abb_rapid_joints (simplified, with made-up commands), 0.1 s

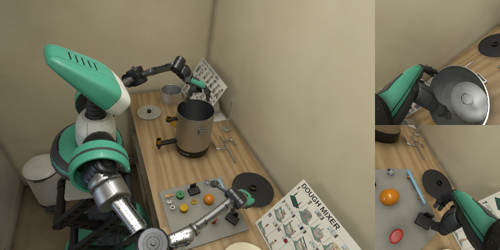R joints 64 66 -59 93 86 -54 -15, 563 -310 93, -1 -1 -100, 82 57 -2, 33, tips 15 23 124, 24 70 125, 6 71 125, -10 40 67, -21 39 59. L joints 88 50 -52 111 63 -98 49, 526 185 322, 0 0 -100, -100 0 0, 96, tips 15 12 123, 23 -106 124, 6 -106 125, -10 -40 66, -21 -39 60. Torso joints 230. Base. Camera 140 -808 1034, 25 73 -64, 96 -28 6
T_ROB_R: MoveAbsJ [63.6,66.4,-59.1,92.5,85.6,-54.3,-15.1], v10, fine, tool0;
T_ROB_R: g_MoveTo 32.8;
T_ROB_R: Set_thumb [15.1,22.7,124.1];
T_ROB_R: Set_index [23.7,70.4,125.4];
T_ROB_R: Set_middle [6.0,70.6,125.2];
T_ROB_R: Set_ring [-10.0,40.2,66.5];
T_ROB_R: Set_little [-21.1,39.1,59.3];
T_ROB_L: MoveAbsJ [88.2,50.2,-52.5,111.0,63.3,-98.1,49.3], v10, fine, tool0;
T_ROB_L: g_MoveTo 96.0;
T_ROB_L: Set_thumb [15.1,12.3,123.0];
T_ROB_L: Set_index [23.2,-105.5,124.3];
T_ROB_L: Set_middle [5.9,-106.2,125.3];
T_ROB_L: Set_ring [-9.7,-39.8,66.1];
T_ROB_L: Set_little [-21.4,-38.8,59.8];
Set_torso [230.3];
Set_base [0.0,0.0,0.0];

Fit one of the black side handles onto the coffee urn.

T_ROB_R: MoveAbsJ [62.4,66.2,-59.4,92.1,85.1,-52.9,-15.4], v80, fine, tool0;
T_ROB_R: Set_thumb [15.2,21.9,124.4];
T_ROB_R: Set_index [23.8,70.5,125.0];
T_ROB_R: Set_middle [6.0,70.4,125.3];
T_ROB_R: Set_ring [-10.8,40.4,66.2];
T_ROB_R: Set_little [-21.1,39.1,59.5];
T_ROB_L: Set_thumb [15.1,12.0,123.1];
T_ROB_L: Set_index [23.1,-105.7,124.2];
T_ROB_L: Set_middle [6.0,-106.2,125.3];
T_ROB_L: Set_ring [-9.7,-39.8,65.9];
T_ROB_L: Set_little [-21.2,-38.8,59.8];
